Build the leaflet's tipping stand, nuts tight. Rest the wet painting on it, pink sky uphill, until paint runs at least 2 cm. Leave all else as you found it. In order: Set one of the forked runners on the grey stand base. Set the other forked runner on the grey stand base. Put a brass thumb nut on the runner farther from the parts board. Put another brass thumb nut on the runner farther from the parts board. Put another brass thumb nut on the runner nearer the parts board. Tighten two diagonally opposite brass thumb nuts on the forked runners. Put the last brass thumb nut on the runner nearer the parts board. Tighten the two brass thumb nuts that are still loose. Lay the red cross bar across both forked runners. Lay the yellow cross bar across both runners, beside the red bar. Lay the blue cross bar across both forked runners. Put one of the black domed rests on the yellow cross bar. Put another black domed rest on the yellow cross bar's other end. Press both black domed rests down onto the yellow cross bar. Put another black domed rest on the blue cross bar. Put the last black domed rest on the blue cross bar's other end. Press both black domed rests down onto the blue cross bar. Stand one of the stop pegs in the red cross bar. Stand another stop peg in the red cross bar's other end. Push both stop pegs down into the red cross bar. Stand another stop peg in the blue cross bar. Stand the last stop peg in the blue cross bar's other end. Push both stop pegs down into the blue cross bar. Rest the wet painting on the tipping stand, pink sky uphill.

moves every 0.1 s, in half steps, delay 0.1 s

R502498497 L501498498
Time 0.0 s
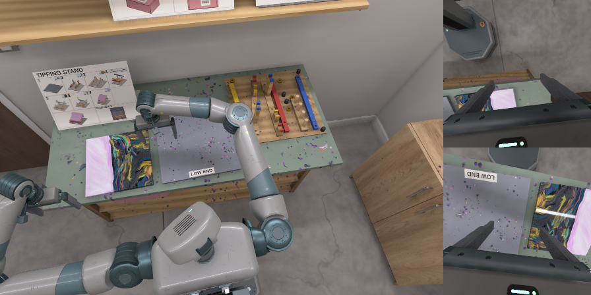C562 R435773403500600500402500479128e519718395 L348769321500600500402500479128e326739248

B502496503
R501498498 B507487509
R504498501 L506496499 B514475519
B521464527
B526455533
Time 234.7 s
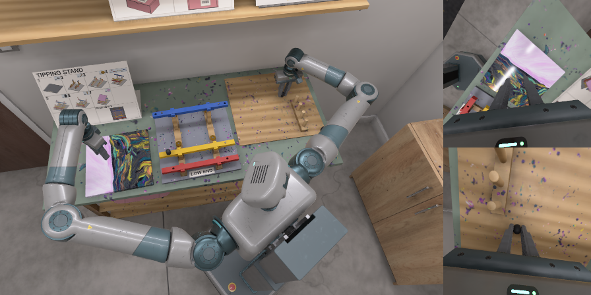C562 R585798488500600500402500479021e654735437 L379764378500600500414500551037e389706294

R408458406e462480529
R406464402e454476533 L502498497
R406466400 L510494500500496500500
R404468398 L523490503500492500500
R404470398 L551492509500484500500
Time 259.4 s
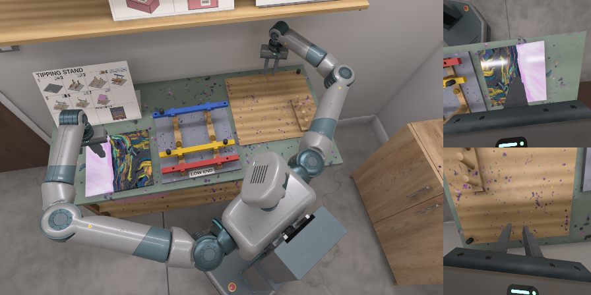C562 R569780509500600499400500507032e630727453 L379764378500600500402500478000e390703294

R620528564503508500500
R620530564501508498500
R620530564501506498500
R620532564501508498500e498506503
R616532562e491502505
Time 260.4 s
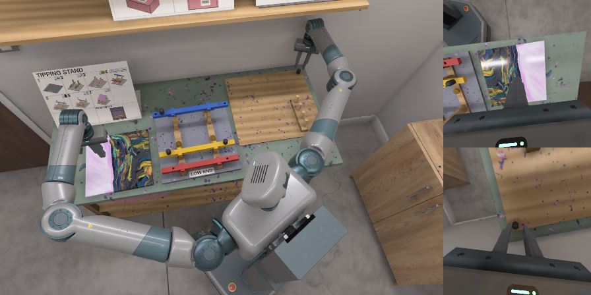C562 R615794535499600499401499517032e634731451 L379764378500600500402500478000e390703294

hold
hold
hold
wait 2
R497496498
R495496496
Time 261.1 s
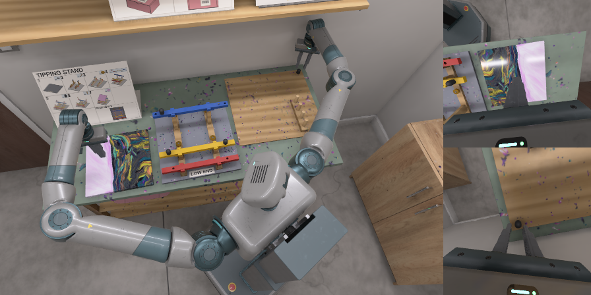C562 R616795536500600500402500517032e633732452 L379764378500600500402500478000e390703294

R494496495
R496496495
hold
hold
R500500497500494500500
R498504496500488500500
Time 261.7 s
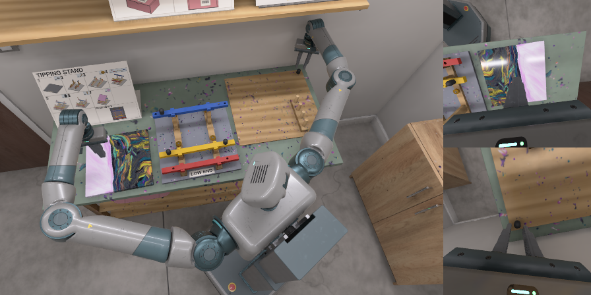C562 R616794535500600500402500518032e633732451 L379764378500600500402500478000e390703294

R498510496500482500500
R499516494500480500500
R499526494500484500500
R501536496
R500536497
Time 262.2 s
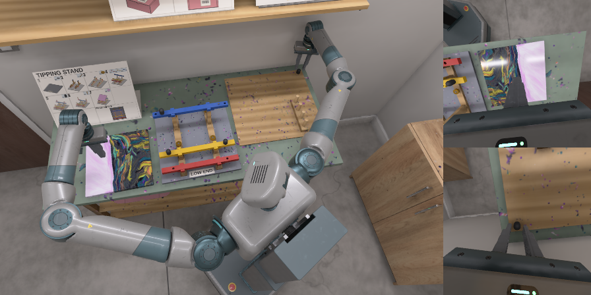C562 R616798535500600500400500506032e633733451 L379764378500600500402500478000e390703294

R500528497
R500516497
hold
hold
hold
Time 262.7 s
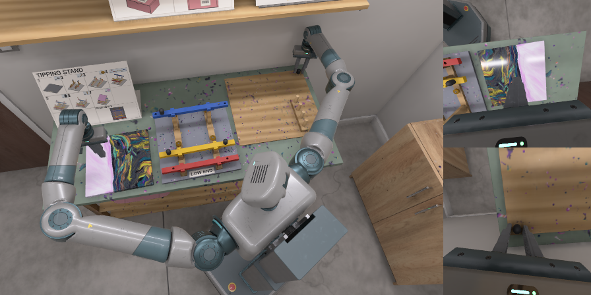C562 R616804535500600500400500505032e634735451 L379764378500600500402500479000e390703294

R500496497500500500468
hold
hold
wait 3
R496488495
R492476491
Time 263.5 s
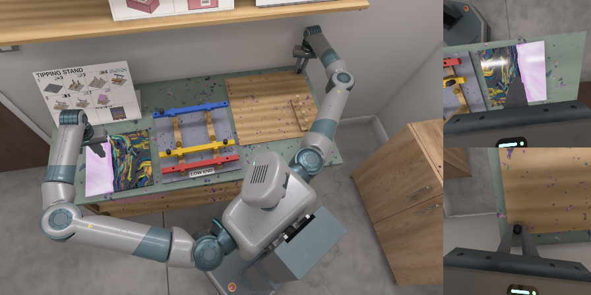C562 R616803535500600500400500505021e633735451 L379764378500600500402500478000e390703294

R473464476500498500500
R451454462500496500500
R427448447500494500500
R413446433500494500500
R401448426499494502500
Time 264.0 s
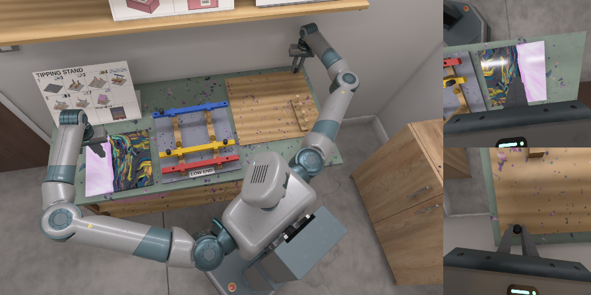C562 R607796529501600500400501503021e637733449 L379764378500600500402500478000e390703294

R399450422499494502500
R397452421499494502500e497484500
R397452421499492502500e488480506
R395454419499492502500
R394454421499492502500 L501496498
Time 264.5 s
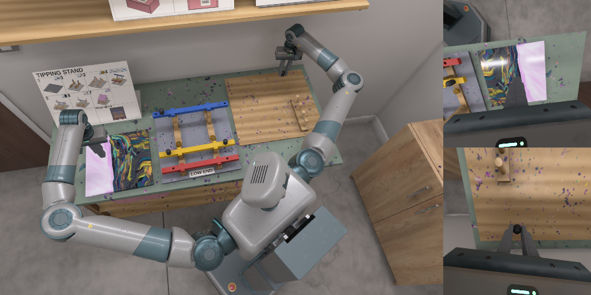C562 R585786513501600501400501498021e640730448 L379764378500600500402500478000e390703294

R393456420497494500500 L506490502
R394458421497494500500 L514482511
R394458421497494500500 L532476530
R397460421499492502500 L554472551e516476558
R394460421499492502500 L574472572e523472575
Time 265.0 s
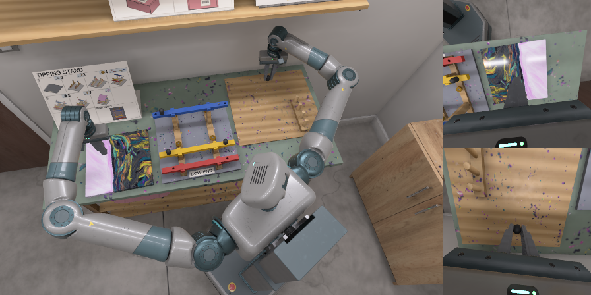C562 R562777497501600500400501493021e633727451 L382761382500600500402500478000e391702296

R394460421499492502500 L585474583e529472588
R394462421499494502500 L591480588e534478594
R395462419499494502500 L593484589e538482598
R395464419499494502500 L594488590e544486600
R395464419500492500500 L594488590e549488601
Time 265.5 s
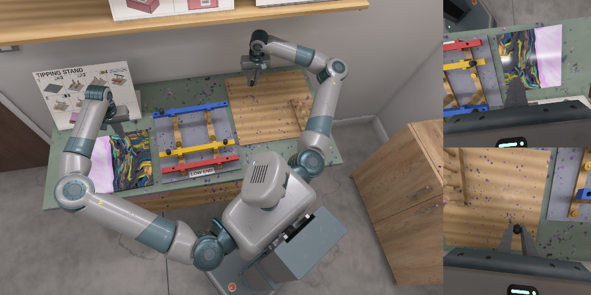C562 R539769480500600500401500488021e621721456 L400757400500600500402500478000e397696313

R394466418500492500500 L593490592e553492601
R393466420500492500500 L594490590e556494601
R394470418499494502500 L594494590e562498600
R394472421499494502500 L593494589e566502601
R400476423499494502500 L588496585e568506595
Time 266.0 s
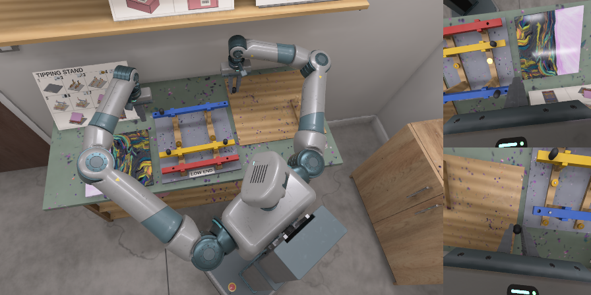C562 R516762464500600500402500483021e601714460 L421755420500600499402500478000e409693333

R408478429499494502500 L578498575e565508586
R429486445 L560502556e551510565
R452492461500496500500 L540504536e536510545
R474496478 L522502517
hold
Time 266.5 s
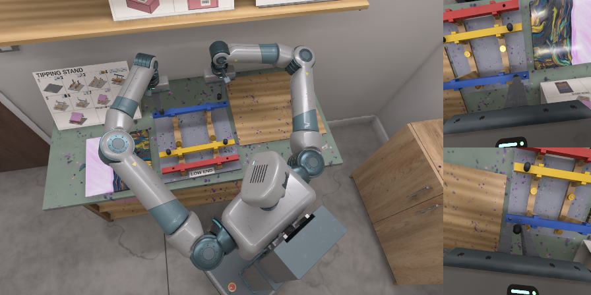C562 R500759452500600500402500479021e584709460 L435756434500600499402500478000e421694349

L503498500
hold
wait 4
R501500498 L499498494
hold
hold
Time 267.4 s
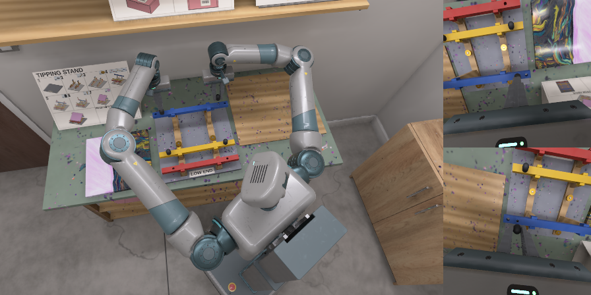C562 R499760452500600500402500478021e582709460 L435756434500600500402500479000e422694350

hold
R501500488
R505504481
R505508476
R504512478
R502514484 L500498497
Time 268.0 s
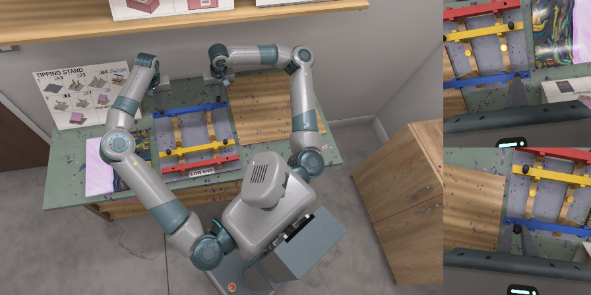C562 R500761450500600500402500478021e583709460 L435756434500600500402500479000e422694350

R500514490
hold
R500504497
hold
R500500497
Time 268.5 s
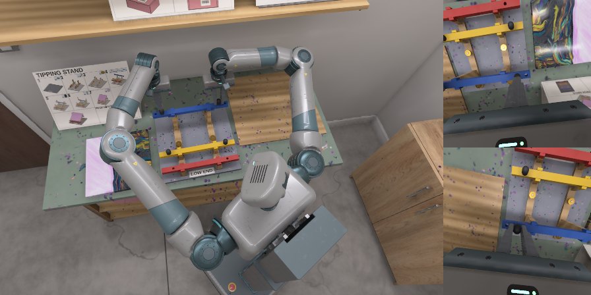C562 R500763448500600500402500478021e583711460 L435756434500600500402500478000e422694350

R501500496
hold
R502500497
hold
R501500498
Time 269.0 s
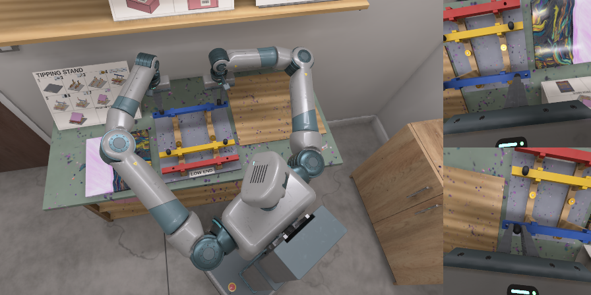C562 R500764448500600500402500478021e583711461 L435756434500600500402500479000e422694350

R500500497
hold
R498500496
hold
hold
hold
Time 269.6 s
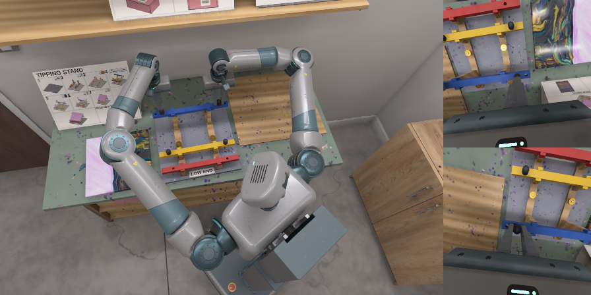C562 R500764448500600500402500478021e583711461 L435756434500600500402500479000e422694350

R500498497500500500511
hold
hold
hold
R501494496
R501484496
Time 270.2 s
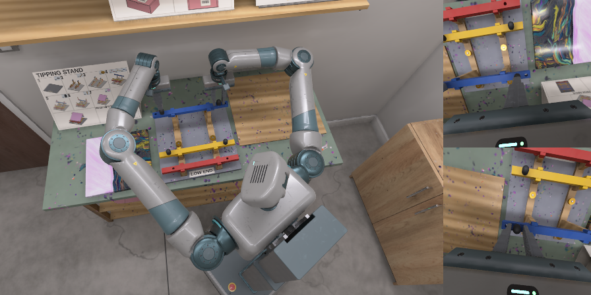C562 R500764448500600500402500478032e583711461 L435756434500600500402500479000e422694350

R500472497
R500462497
R500460497
R500470497
hold
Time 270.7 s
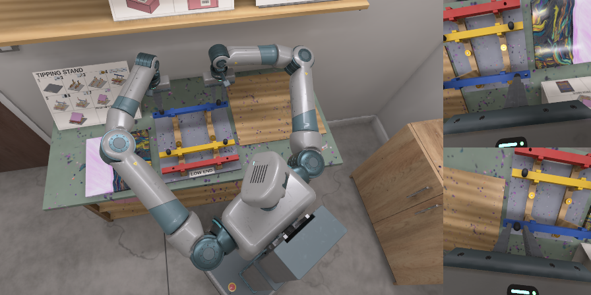C562 R500758448500600500402500479032e583709460 L435756434500600500402500479000e422694350

hold
hold
R500498497500500500468
hold
hold
hold
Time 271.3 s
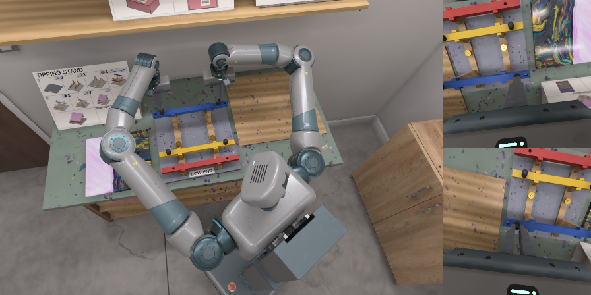C562 R500757448500600500402500478000e582708460 L435756434500600500402500478000e422694350

hold
R500502497 L500506497
R500506497 L500512497
R500508497 L501518496
R501508496 L501518496
hold
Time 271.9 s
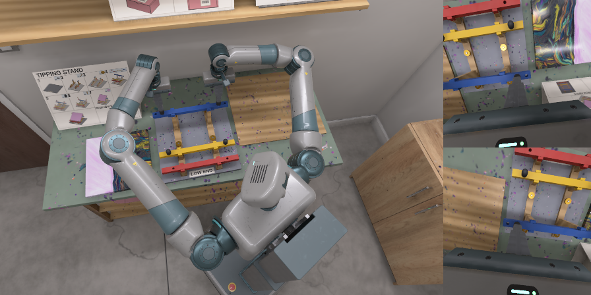C562 R500759448500600500402500479000e582709460 L435758434500600500402500478000e422695350

R501502496
hold
hold
R501506498 L500506497
R500510497 L500512497
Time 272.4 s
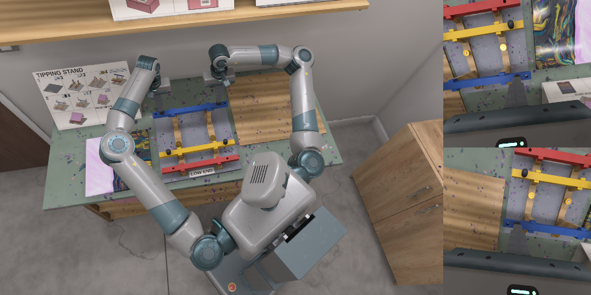C562 R500759448500600500402500479000e583709460 L435759434500600500402500478000e421695350

R500514497 L500516497
R500520497 L500520497
R501524498 L498524499
R501528498 L498526499
hold
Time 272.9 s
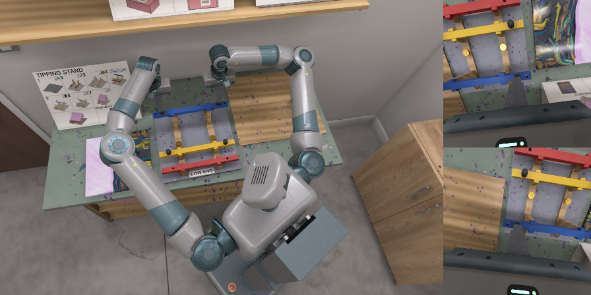C562 R500759448499600501402499479000e583709460 L435759434500600501402500478000e421696350

L500528497
hold
hold
R501514498e500500500 L500514497
R501500498 L500500497
R502484497 L498486496
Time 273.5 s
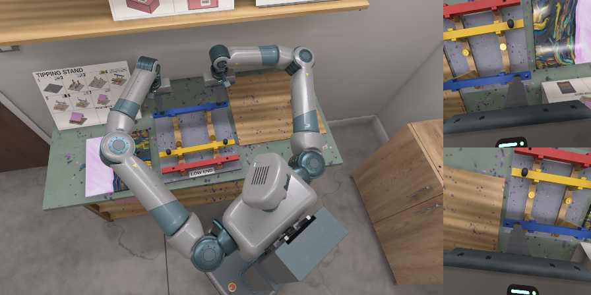C562 R500759448499600501402499479000e583709460 L435759434500600501402500478000e421696350

R508472496 L495472491
R530468493 L478468473e491482483
R560474491 L459472451
R591490490 L435484427
R614502489500500500528 L417494414
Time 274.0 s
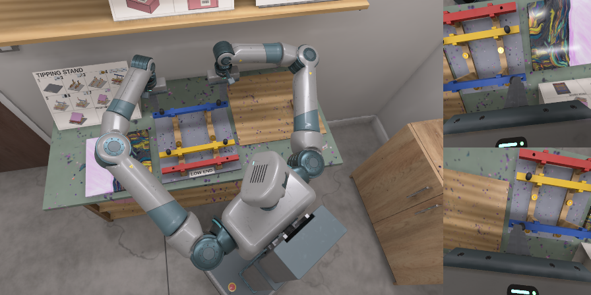C562 R507755448500600500402500479000e587707459 L431755430500600500402500479000e419694347

R627512489 L408504404e433504413
R633518488 L403508400e435506407
R634520490 L402508397e441510406
R634524490 L402510397e445516407
R634526490 L402512397e450520408
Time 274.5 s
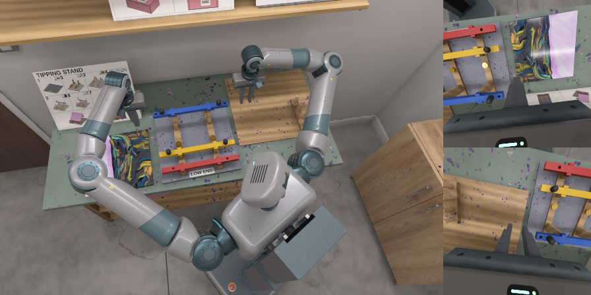C562 R534758446499600500402499478028e612713457 L410756410500600500402500479000e405694327

R634528490 L403514400e454522409
R634530490 L403518400e459524413
R633534488 L404520401e463528414
R633536488 L409524405e468530420
R633536488 L419524415e475528430
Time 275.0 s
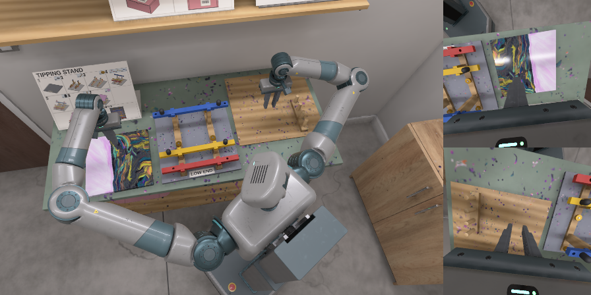C562 R562765444499600500402499478028e641723446 L390759389500600501402500479000e394698305

R631538490 L440524434e483520449
R631538490 L460520457e489516469
R631542490 L478512476
R629542490
R620544491
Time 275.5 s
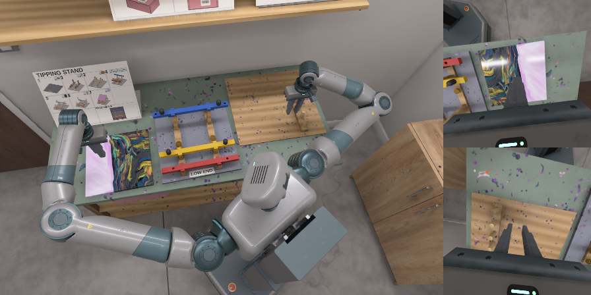C562 R591774442499600500402499478028e666736425 L379764378500600500402500479000e390702294

R609542490e567532393
R580536491e554508410
R553526493e537490435
R528512496
R511504499
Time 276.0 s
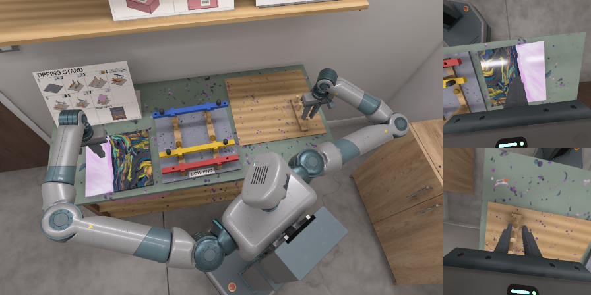C562 R609782441499600499402499478028e680742404 L379764378500600500402500478000e390703294

hold
hold
hold
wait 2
R500510497
R500522497e503488492
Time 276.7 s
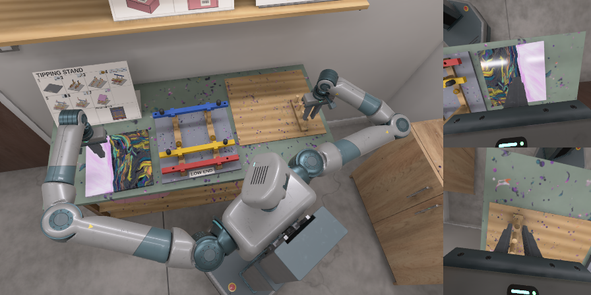C562 R610782441500600500402500478028e681741402 L379764378500600500402500479000e391703294

R500542497e511482483
R500554497
R501552496
R500540497
R501524498
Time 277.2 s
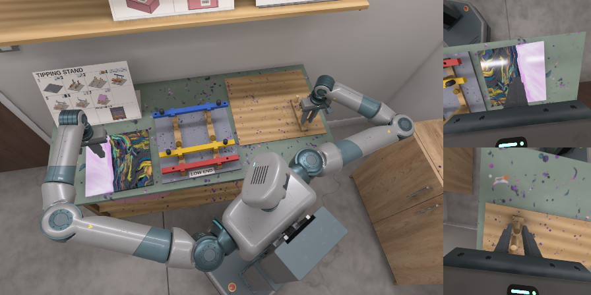C562 R610792441500600499402500478028e682738399 L379764378500600500402500478000e390703294

hold
hold
hold
R500498497502500501472
hold
hold
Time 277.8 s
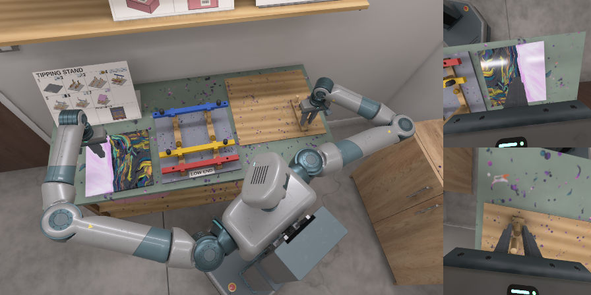C562 R610794441500600500402500478017e682738398 L379764378500600500402500478000e390703294

hold
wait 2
R501486498
R501472498
R500456497
R497446498
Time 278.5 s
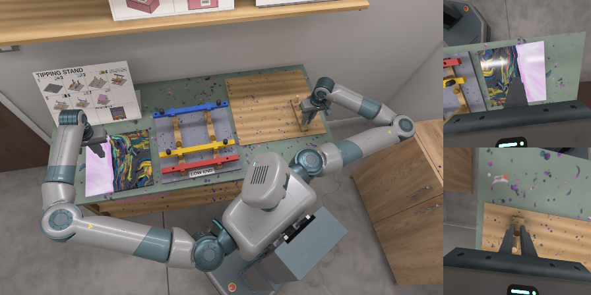C562 R610792441500600500402500478016e683738398 L379764378500600500402500478000e390703294

R484448495
R465452493
R434458487
R407458484
R386460478
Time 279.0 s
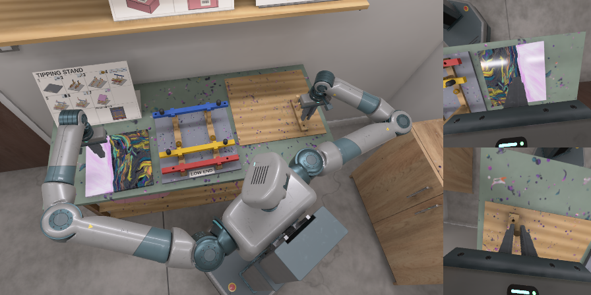C562 R605782440500600500402500479016e679737405 L379764378500600500402500478000e390703294

R375462472
R372466470
R372468467e377478627
R373470465e371474618
R372470462e361464608
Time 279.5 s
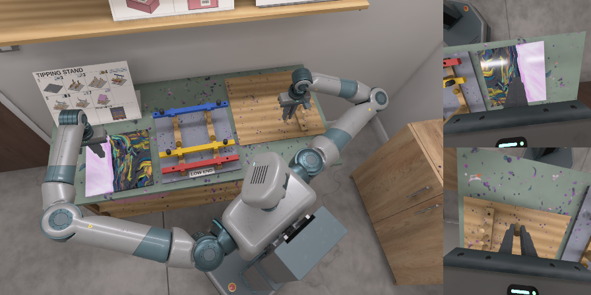C562 R579775435500600500402500479016e659733432 L379764378500600500402500479000e390703294

R372474460
R372474460
R373478455
R374478454
R374480451
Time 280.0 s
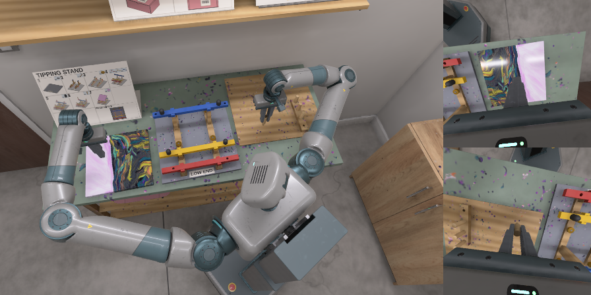C562 R551769428500600500402500479016e628726453 L379764378500600500402500479000e390702294

R375482449e338466537
R376484448e342464525
R377486446e343468513
R377486443e346468503
R380488440
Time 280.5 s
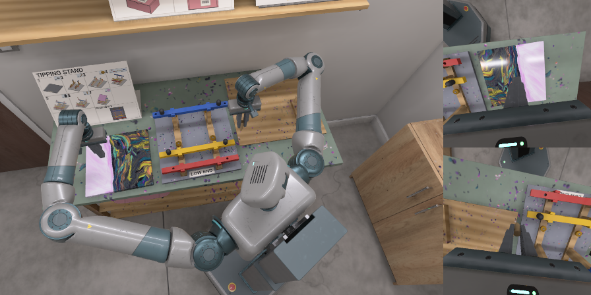C562 R524766417500600500402501479016e593718462 L378764378500600500402500479000e390702293

R381490439
R382492437
R383494435
R383494433e365484462
R384496431e370486456
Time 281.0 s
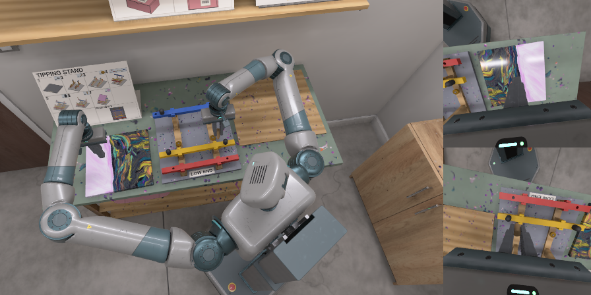C562 R498764405501600500402501479016e560713458 L378764378500600500402500478000e390702293

R385498429e375488449
R389502427e380492443
R391504426e384496438
R392510424e389502435
R395518424499500502500e394506431
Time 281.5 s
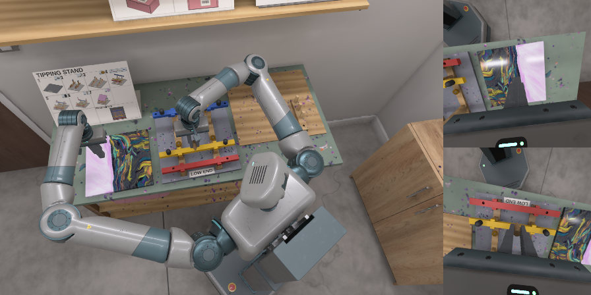C562 R473764390501600500402501479016e533709447 L378764378500600500402500478000e390702293

R407532431
R424542441
R452546461
R476540479
R493524492
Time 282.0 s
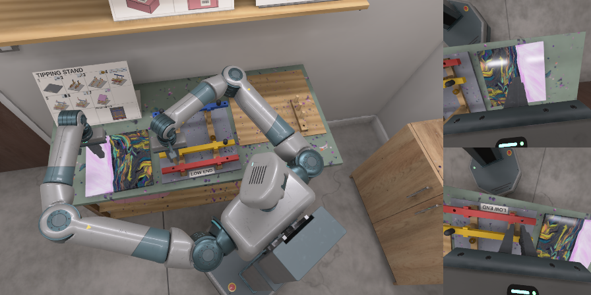C562 R453771376501600500402501479016e514712434 L378764378500600500402500478000e390702293

hold
R501502498
hold
hold
hold
